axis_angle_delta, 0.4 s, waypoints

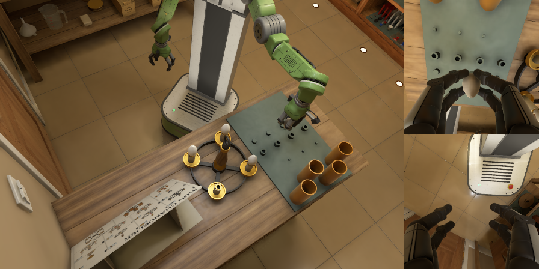R 172 -184 702, 0 0 -100, -8 100 -1, 70, tips 18 -43 147, 18 43 147, -18 43 147, -18 -43 147. L 383 521 996, 0 1 -100, 91 -42 0, 7, tips 19 11 146, 18 -12 146, -18 -15 146, -18 14 147. Base. Camera 1132 437 2029, -45 -16 -88, -46 88 8

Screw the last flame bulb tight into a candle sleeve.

right position: 0.0 0.0 0.0; gripper: 7.1; thumb: 0.0 0.0 0.0; index: 0.0 0.0 0.0; middle: 0.0 0.0 0.0; ring: 0.0 0.0 0.0
left position: 2.7 -3.9 1.0; rotation: -0.02 -0.01 1.00 26.3; gripper: 0.0; thumb: -0.1 -0.4 -0.2; index: 0.0 0.8 -0.3; middle: 0.0 1.0 -0.4; ring: 0.0 -1.0 -0.4
base: 0.0 0.0 0.0
